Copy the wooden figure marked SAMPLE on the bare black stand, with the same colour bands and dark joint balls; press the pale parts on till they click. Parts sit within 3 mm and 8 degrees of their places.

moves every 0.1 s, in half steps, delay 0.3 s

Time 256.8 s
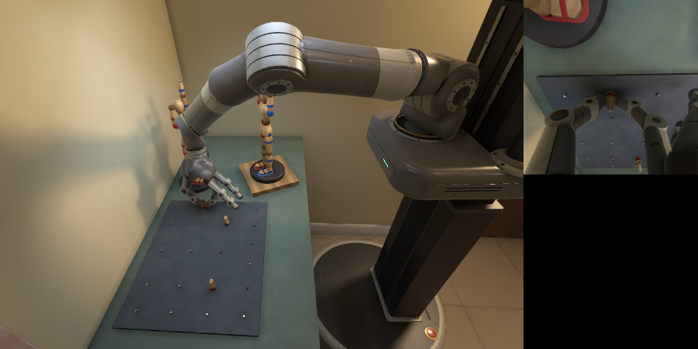C539 R442659418497598483599501484014t500479676i530625656m500517679r470625657e503533376

R500466500t500521491i500492506m500468483r500492506
R502478500i500492506r500492506
Ri500492506r500492506
Ri500492505r500492505
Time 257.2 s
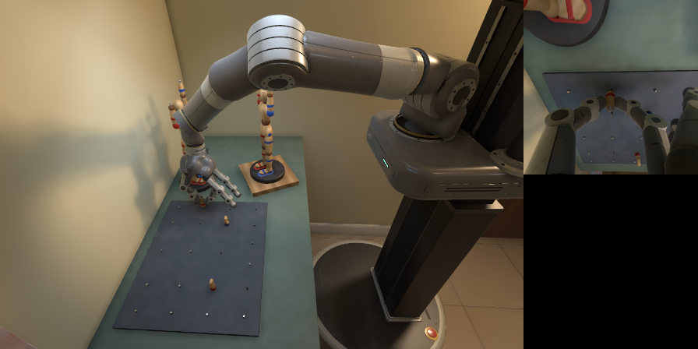C539 R442654418496598483599501484011t500481675i530617663m500515677r470617664e505529375

Ri500492505r500492505
R500498500i500492505r500493504
R500488500i500492505r500493504
R500474500i500492504r500494503
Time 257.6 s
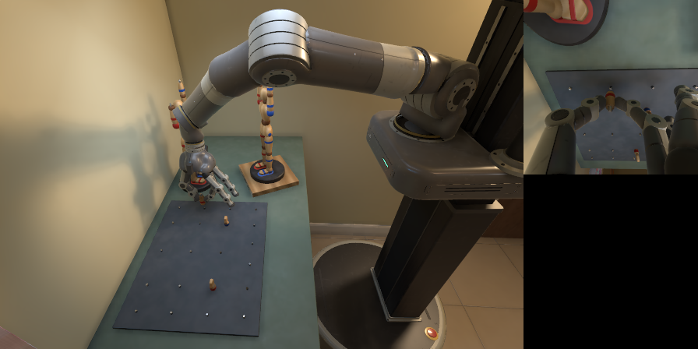C539 R442653418497598483599501484010t500481675i530607670m500515677r470607670e505529375

R500452500
R500434500r500496502
R500420500i500497501r500496502
R500414500
